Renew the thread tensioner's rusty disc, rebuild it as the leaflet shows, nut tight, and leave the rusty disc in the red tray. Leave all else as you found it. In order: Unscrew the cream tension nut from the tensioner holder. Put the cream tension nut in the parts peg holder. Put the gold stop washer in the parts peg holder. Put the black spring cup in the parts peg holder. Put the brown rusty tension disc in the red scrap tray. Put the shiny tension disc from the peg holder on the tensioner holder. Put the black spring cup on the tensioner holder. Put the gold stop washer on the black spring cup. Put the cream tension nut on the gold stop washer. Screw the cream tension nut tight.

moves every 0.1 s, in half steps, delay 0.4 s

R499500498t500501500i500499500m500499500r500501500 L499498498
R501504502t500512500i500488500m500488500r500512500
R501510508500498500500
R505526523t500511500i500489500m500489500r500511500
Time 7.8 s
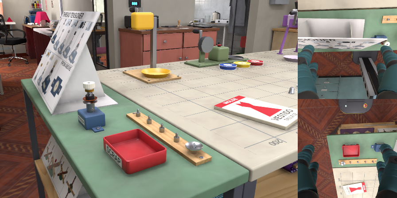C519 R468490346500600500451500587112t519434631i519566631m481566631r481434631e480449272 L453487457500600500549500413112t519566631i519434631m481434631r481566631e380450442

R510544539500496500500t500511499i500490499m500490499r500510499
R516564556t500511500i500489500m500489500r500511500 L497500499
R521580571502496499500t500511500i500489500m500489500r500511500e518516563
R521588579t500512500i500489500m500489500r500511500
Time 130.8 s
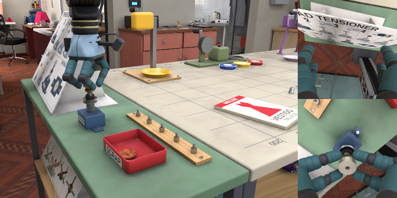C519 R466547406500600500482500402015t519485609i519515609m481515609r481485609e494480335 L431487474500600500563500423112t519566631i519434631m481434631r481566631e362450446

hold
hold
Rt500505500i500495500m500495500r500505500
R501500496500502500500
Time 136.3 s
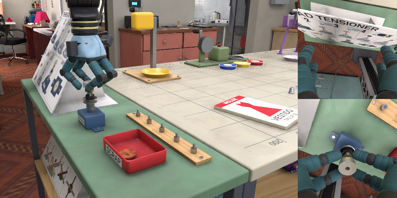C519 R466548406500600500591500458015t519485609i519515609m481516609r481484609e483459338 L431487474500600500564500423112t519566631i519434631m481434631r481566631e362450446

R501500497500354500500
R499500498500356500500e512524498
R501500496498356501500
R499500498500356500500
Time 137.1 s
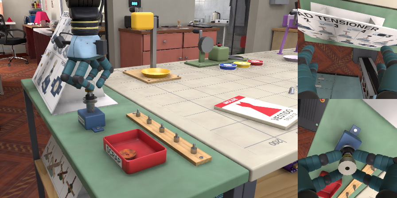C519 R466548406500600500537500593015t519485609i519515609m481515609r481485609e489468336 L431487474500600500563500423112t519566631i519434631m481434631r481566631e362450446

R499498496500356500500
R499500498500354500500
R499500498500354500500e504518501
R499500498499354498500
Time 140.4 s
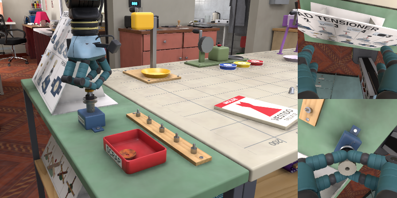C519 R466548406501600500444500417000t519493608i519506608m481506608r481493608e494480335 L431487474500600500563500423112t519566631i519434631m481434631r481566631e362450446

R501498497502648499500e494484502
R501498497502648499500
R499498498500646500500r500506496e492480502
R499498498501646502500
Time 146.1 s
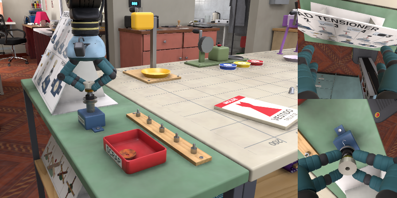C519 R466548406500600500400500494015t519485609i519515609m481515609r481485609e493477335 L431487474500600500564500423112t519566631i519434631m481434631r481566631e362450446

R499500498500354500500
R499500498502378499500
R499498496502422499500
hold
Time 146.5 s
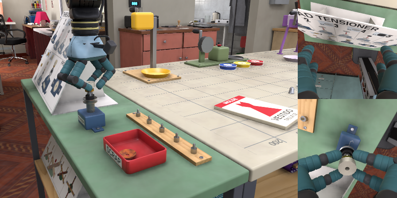C519 R466548406500600500445500416015t519485609i519515609m481515609r481485609e493479335 L431487474500600500563500423112t519566631i519434631m481434631r481566631e362450446

R499498496500486500500
hold
hold
hold
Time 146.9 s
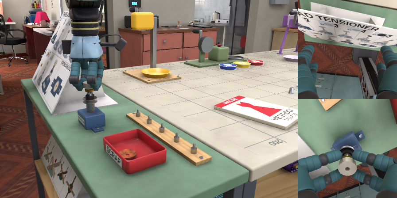C519 R466548406500600500504500400015t519485609i519515609m481515609r481485609e494481335 L431487474500600500564500423112t519566631i519434631m481434631r481566631e362450446

R501500497500502500500t500505500i500495500m500495500r500505500
hold
R499500498500504500500t500505500m500495500r500505500
R499498498500504500500t500505500i500495500m500495500r500505500
R499498496500504500500t500505500i500495500m500495500r500505500
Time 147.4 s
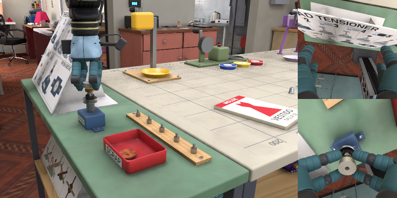C519 R466548406500600500508500400015t519485609i519515609m481515609r481485609e494481335 L431487474500600500563500423112t519566631i519434631m481434631r481566631e362450446

R499498496502510499500t500505500m500497500r500505500
R501500497502546499500t500502499m500499499r500502499
R501500497500586500500t500503498i500497498m500496497r500504497e497492503
R501500497500618500500t500504496i500494495m500493495r500507495
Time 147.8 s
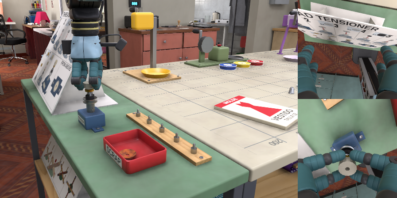C519 R466548406500600500506500400004t519491609i519510609m481510609r481490609e494481335 L431487474500600500563500423112t519566631i519434631m481434631r481566631e362450446

R499498498500636500500t500506496i500492494m500491494r500508494
R499498498502644499500e495484504
R499498498502646499500
R499498496500646500500
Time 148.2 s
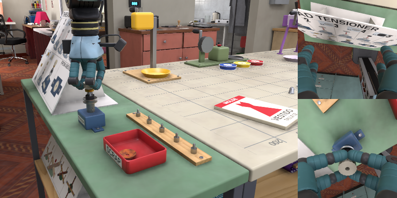C519 R466548406500600500485500401000t519494609i519507609m481508609r481494609e494481335 L431487474500600500563500423112t519566631i519434631m481434631r481566631e362450446

R499498496500648500500e495488504
R499498498500648500500
R499498498500648500500e494484502
R499498498502648499500
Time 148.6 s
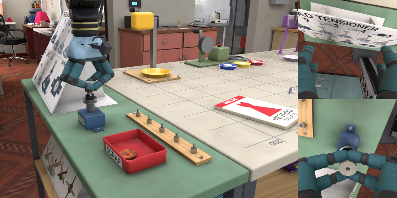C519 R466548406501600500420501440000t519495609i519506608m481506608r481495609e493478335 L431487474500600500563500423112t519566631i519434631m481434631r481566631e362450446

R499498498502648499500e494484502
R499498498502646499500e492480502
R499498498500646500500
R499498498501648502500e491480505
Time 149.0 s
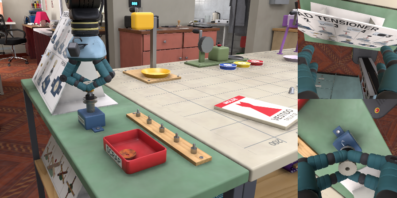C519 R466548406500600500402500518000t519495609i519506608m481506608r481495609e492476336 L431487474500600500563500423112t519566631i519434631m481434631r481566631e362450446

R499498498501648502500
R501498497502648499500
R499498498500648500500e489478504
R501498497500648500500
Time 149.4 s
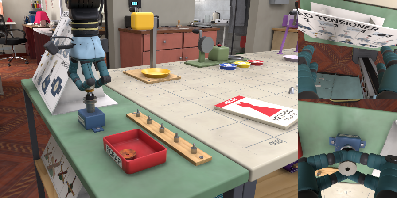C519 R466548406501600500447500585000t519495609i519506608m481506608r481495609e491473336 L431487474500600500563500423112t519566631i519434631m481434631r481566631e362450446

R499498498500646500500
R501498497502646499500e485474505
R501498497502646499500
R501498497502648499500
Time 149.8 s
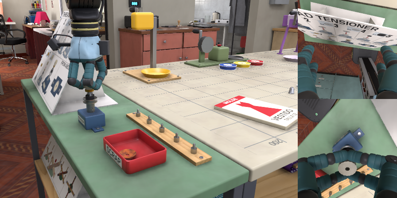C519 R466548406500600500527500596000t519495609i519506608m481506608r481495609e490470336 L431487474500600500563500423112t519566631i519434631m481434631r481566631e362450446

R499498498500648500500e480474509
R499498498500648500500
R501498497500648500500e474470510
R501500497500648500500
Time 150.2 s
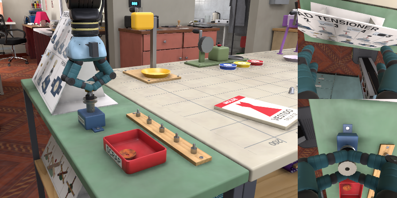C519 R466548406500600500589500546000t519495609i519506608m481506608r481495609e488466337 L431487474500600500564500423112t519566631i519434631m481434631r481566631e362450446

R501498497500640500500
R501498497500600500500
R501498497500556500500
hold
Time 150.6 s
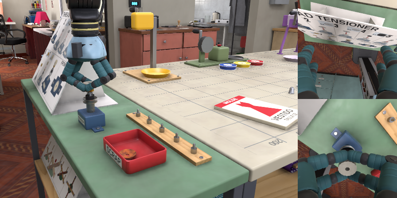C519 R466548406500600500594500465000t519495609i519506608m481506608r481495609e484462338 L431487474500600500564500423112t519566631i519434631m481434631r481566631e362450446

hold
hold
hold
Rt500503497i500494496m500494496r500506495
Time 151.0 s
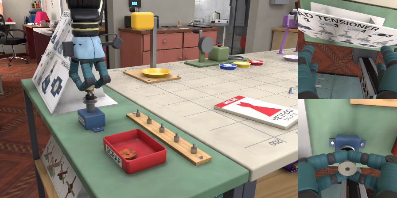C519 R466548406500600500556500417000t519495609i519506608m481506608r481495609e482458339 L431487474500600500564500423112t519566631i519434631m481434631r481566631e362450446

R499498498500496500500t500498499i500500498m500500498r500500498
Rt500492500i500507500m500506500r500493500
R499498498500488500500t500491501i500509501m500509501r500491501e499500503
R501498497500452500500t500492501i500508502m500508501r500490501
R501500496500412500500t500496500i500505501m500507501
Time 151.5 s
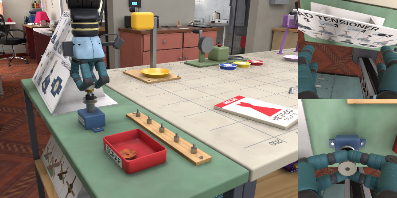C519 R466548406500600500553500415000t519495609i519506608m481506608r481495609e481458339 L431487474500600500564500423112t519566631i519434631m481434631r481566631e362450446

R499500496500380500500t500499500m500502500r500497500e522526495
R499500496500364500500i500501500r500500499
R499500496500356500500r500501500e522530495
R499500498500354500500
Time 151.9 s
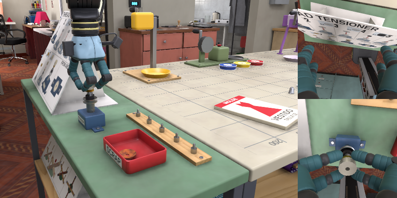C519 R466548406500600500565500424013t519485609i519514609m481514609r481486609e481458339 L431487474500600500563500423112t519566631i519434631m481434631r481566631e362450446

R499498498501352502500e519528494
R501500497501352502500
R501500496500354500500
R499500498500354500500e514526498
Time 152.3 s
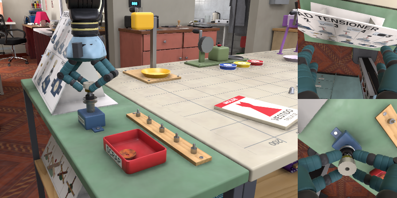C519 R466548406501600500599499489015t519485609i519516609m481516609r481484609e485462338 L431487474500600500563500423112t519566631i519434631m481434631r481566631e362450446

R499500496500354500500
R499498498500352500500
R499498498500352500500e510526499
R501500497500352500500
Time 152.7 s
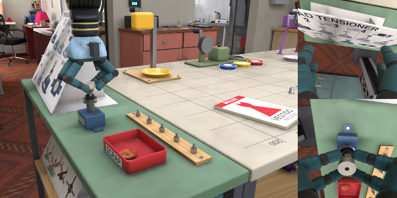C519 R466549406500600500575500566015t519485609i519516609m481516609r481485609e488467337 L431487474500600500564500423112t519566631i519434631m481434631r481566631e362450446

R501500497500354500500e506520500
R499500496500354500500
R499498496499354498500
R499498496499352498500e504516501
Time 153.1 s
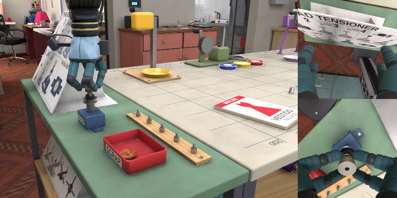C519 R466548406500600500503500600015t519485609i519516609m481516609r481485609e491471336 L431487474500600500564500423112t519566631i519434631m481434631r481566631e362450446

R499498498500352500500
R499500498500352500500
R499500498500354500500e504518501
R501500497500354500500
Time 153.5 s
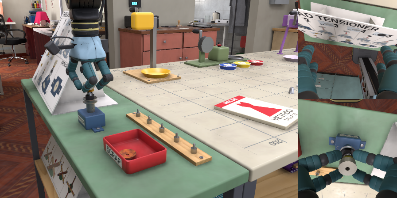C519 R466548406500600500428500570015t519485609i519516609m481516609r481485609e492474336 L431487474500600500563500423112t519566631i519434631m481434631r481566631e362450446

R501498497500354500500e502508499
R499500496500352500500
R499500496499352498500
R499498496499352498500e503516501
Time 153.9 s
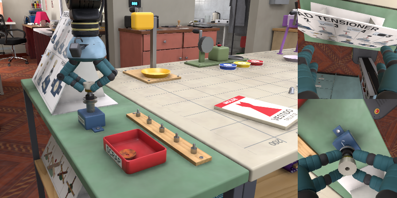C519 R466549406500600500400500494015t519485609i519516609m481516609r481485609e493477335 L431487474500600500563500423112t519566631i519434631m481434631r481566631e362450446

R499498498500354500500
R499500498500362500500e502510499
R499500498500400500500
R499498496500442500500
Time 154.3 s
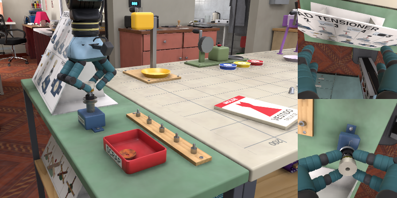C519 R466549406500600500437500423015t519485609i519516609m481516609r481485609e493479335 L431487474500600500564500423112t519566631i519434631m481434631r481566631e362450446

R499498496
hold
hold
hold
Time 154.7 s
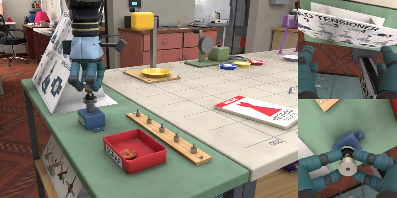C519 R466549406500600500501500400015t519485609i519516609m481516609r481485609e494481335 L431487474500600500564500423112t519566631i519434631m481434631r481566631e362450446

R501500497502502499500t500505500i500495500m500495500r500505500
hold
R499498498500504500500t500505500i500495500m500495500r500505500
R499498498500504500500t500505500i500495500m500495500r500505500
R499498498500504500500t500505500i500495500m500495500r500505500
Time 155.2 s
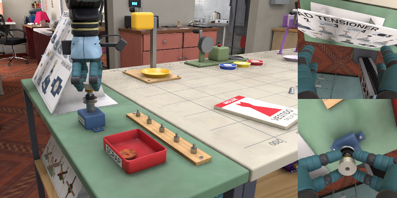C519 R466548406500600500508500400014t519485609i519515609m481515609r481485609e494481335 L431487474500600500563500423112t519566631i519434631m481434631r481566631e362450446

R499500498500510500500t500505500i500495500m500495500r500505500
R501500496500544500500t500500499i500499499m500499499r500501499
R501500496500584500500t500506495i500491493m500491493r500509493e498492501
R501500496500616500500t500511490i500483485m500484485r500517485
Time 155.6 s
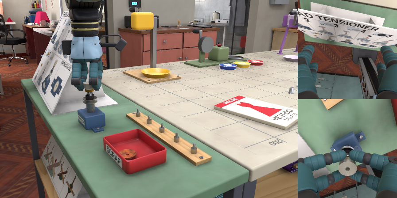C519 R466548406500600500506500400002t519492609i519509609m481510609r481491609e494481335 L431487474500600500563500423112t519566631i519434631m481434631r481566631e362450446

R499498498502634499500t500514487i500480480m500480480r500520479
R499496498502640499500t500513488i500481481r500519481e496486501
R499496498502644499500t500512489m500482482
R499496498500644500500i500482482
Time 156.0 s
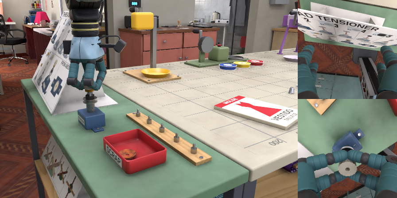C519 R466549406500600500478500403000t519495608i519506608m481506608r481494608e494481335 L431487474500600500564500423112t519566631i519434631m481434631r481566631e362450446

R499496498500644500500e495486504
R499496498500644500500
R499496498502644499500e494482502
R499496498502644499500
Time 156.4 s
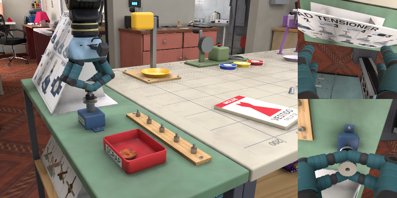C519 R466549406501600500415501447000t519496607i519505608m481505608r481496608e493479335 L431487474500600500563500423112t519566631i519434631m481434631r481566631e362450446

R499496498500644500500e494480500
R499496498501644502500
R499496498500644500500
R499496498500644500500e492482502
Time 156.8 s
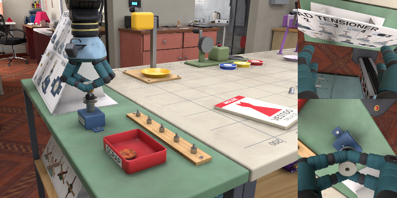C519 R466549406501600500403501524000t519496607i519505608m481505608r481496608e493477336 L431487474500600500563500423112t519566631i519434631m481434631r481566631e362450446

R499496498502644499500
R501496497502644499500m500483483r500516484e490478503
R501496497502644499500
R499496498500644500500r500516483e489478504
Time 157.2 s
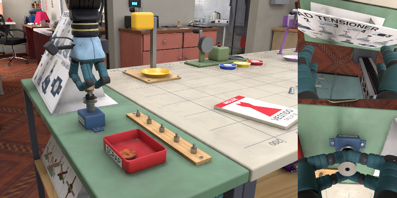C519 R466549406500600500451501587000t519496607i519505608m481504607r481497607e492474336 L431487474500600500563500423112t519566631i519434631m481434631r481566631e362450446

R499496498500646500500
R499498498500646500500m500482481e487476504
R499496498502644499500t500513489m500483482
R499496498502644499500e485474505
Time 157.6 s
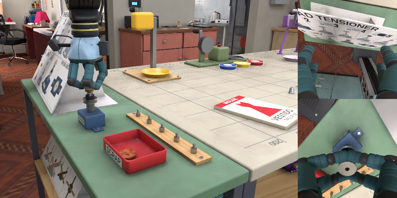C519 R466549406501600500529500596000t519495607i519505608m481505608r481497607e490471336 L431487474500600500564500423112t519566631i519434631m481434631r481566631e362450446

R499496498502644499500t500511492i500485486m500485486r500513487
R497496497500646500500i500486487e479472507
R499498496500646500500t500510492i500485485m500482483r500515485
R501498497500646500500m500484485r500514486
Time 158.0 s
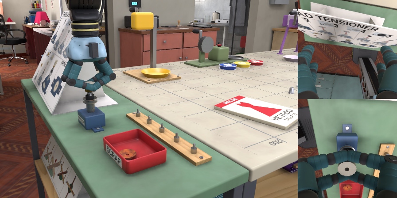C519 R467549406501600500589500545000t519497607i519504607m481505608r481497607e488467337 L431487474500600500563500423112t519566631i519434631m481434631r481566631e362450446

R499498498500640500500t500511491i500484484m500483484e476472510
R497498499502614499500t500511491i500484484m500482483r500515485
R499498498499582498500t500512490i500483482m500481481r500516483
R499498498500546500500m500482482r500515484
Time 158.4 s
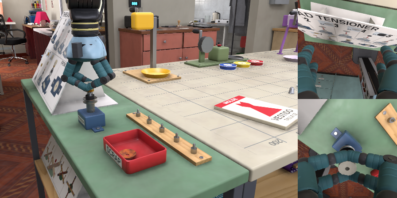C519 R467549406500600500594500466000t519496607i519504608m481505608r481498607e485463338 L431487474500600500564500423112t519566631i519434631m481434631r481566631e362450446

R500500500500522500500t500512490i500484483m500483483r500515485
Rt500510491i500486485m500484484r500514486
Rt500511491i500485484m500482483
Rr500515485
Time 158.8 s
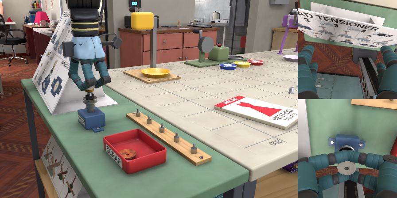C519 R466548405500600500558500419000t519496607i519504608m481505608r481498607e482459339 L431487474500600500563500423112t519566631i519434631m481434631r481566631e362450446

Ri500484483m500481482
Rt500508494i500487488m500484486r500512489
R499498498500498500500t500494504i500502501m500499499r500497502
R501498497500496500500t500481509i500524509m500521508r500475510
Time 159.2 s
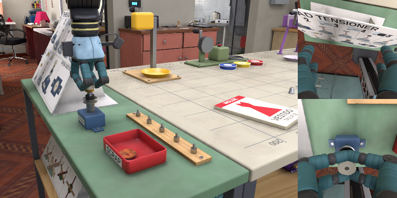C519 R466548406500600500553500415000t519497607i519503608m481506609r481498607e482458339 L431487474500600500563500423112t519566631i519434631m481434631r481566631e362450446

Rt500469510i500532510m500530509r500468511
R501500497500496500500t500470508i500536509m500529508r500467509
R499498496500496500500t500483503i500520503m500517503r500481503
R499494496500496500500i500507501m500507501r500492501
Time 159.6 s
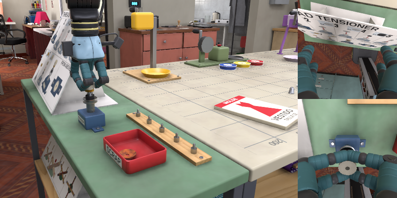C519 R466548406500600500553500415000t519494609i519504609m481508610r481495609e481458339 L431487474500600500564500423112t519566631i519434631m481434631r481566631e362450446

R499484496r500499500
R498466494500496500500
R498444492500494500500
R496424482500490500500
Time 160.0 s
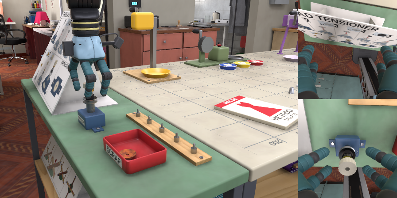C519 R466548406500600500555500417058t519463619i519538619m481536619r481463619e482458339 L431487474500600500563500423112t519566631i519434631m481434631r481566631e362450446

R496406468500484500500e500458454
R494400456500480500500e501456445
R493404452498478501500e501460443
R493420458498476501500
